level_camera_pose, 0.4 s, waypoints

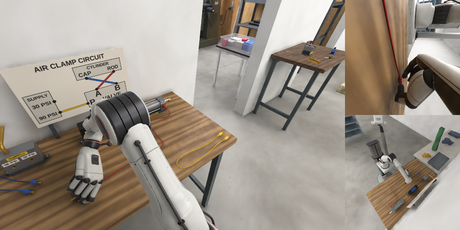R -381 666 310, -58 62 -53, 67 -1 -74, 12, tips 25 43 155, 25 90 157, 9 61 105, -14 58 94, -30 55 84. Base. Camera 1558, 0 63 78, 100 0 0
R405666327442562447567499426012t500500500i500500500m500500500r500500500l500500500 B500500500

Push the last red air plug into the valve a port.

R405668328442562447567499426012i501500500
